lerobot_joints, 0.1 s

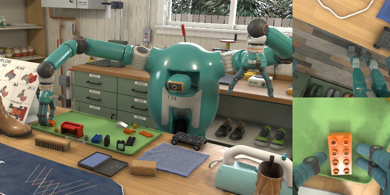R joints 76 97 -86 79 108 -72 -3, 404 -593 28, 0 0 -100, 100 -3 0, 41, tips 0 -29 146, 12 29 147, -12 29 147. L joints 101 67 -61 84 -78 110 -47, 493 272 254, 0 1 -100, 0 -100 -1, 126, tips 0 75 145, 12 -74 147, -12 -74 147. Torso joints 480. Base. Camera 1728 71 541, -95 -15 -26, -17 99 4
{"right_j1.pos": 75.8, "right_j2.pos": 97.5, "right_j3.pos": -86.1, "right_j4.pos": 79.1, "right_j5.pos": 107.8, "right_j6.pos": -71.6, "right_j7.pos": -2.8, "right_grip.pos": 32, "right_thumb_x.pos": 0.0, "right_thumb_y.pos": -29.5, "right_thumb_z.pos": 145.8, "right_index_x.pos": 11.5, "right_index_y.pos": 28.7, "right_index_z.pos": 146.8, "right_middle_x.pos": -11.5, "right_middle_y.pos": 28.6, "right_middle_z.pos": 146.8, "left_j1.pos": 101.1, "left_j2.pos": 67.1, "left_j3.pos": -61.4, "left_j4.pos": 84.0, "left_j5.pos": -77.7, "left_j6.pos": 109.8, "left_j7.pos": -47.3, "left_grip.pos": 100, "left_thumb_x.pos": 0.0, "left_thumb_y.pos": 75.1, "left_thumb_z.pos": 145.4, "left_index_x.pos": 11.5, "left_index_y.pos": -74.0, "left_index_z.pos": 146.6, "left_middle_x.pos": -11.5, "left_middle_y.pos": -74.0, "left_middle_z.pos": 146.6, "t1.pos": 479.8, "forward.pos": 0.0, "left.pos": 0.0, "turn_left.pos": 0.0}

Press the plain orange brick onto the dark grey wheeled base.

{"right_j1.pos": 75.8, "right_j2.pos": 97.5, "right_j3.pos": -86.1, "right_j4.pos": 79.1, "right_j5.pos": 107.8, "right_j6.pos": -71.6, "right_j7.pos": -2.7, "right_grip.pos": 25, "right_thumb_x.pos": 0.0, "right_thumb_y.pos": -24.0, "right_thumb_z.pos": 145.8, "right_index_x.pos": 11.5, "right_index_y.pos": 23.6, "right_index_z.pos": 146.8, "right_middle_x.pos": -11.5, "right_middle_y.pos": 23.6, "right_middle_z.pos": 146.8, "left_j1.pos": 101.1, "left_j2.pos": 67.1, "left_j3.pos": -61.4, "left_j4.pos": 84.0, "left_j5.pos": -77.7, "left_j6.pos": 109.8, "left_j7.pos": -47.3, "left_grip.pos": 100, "left_thumb_x.pos": 0.0, "left_thumb_y.pos": 75.1, "left_thumb_z.pos": 145.4, "left_index_x.pos": 11.5, "left_index_y.pos": -74.0, "left_index_z.pos": 146.6, "left_middle_x.pos": -11.5, "left_middle_y.pos": -74.0, "left_middle_z.pos": 146.6, "t1.pos": 479.8, "forward.pos": 0.0, "left.pos": 0.0, "turn_left.pos": 0.0}
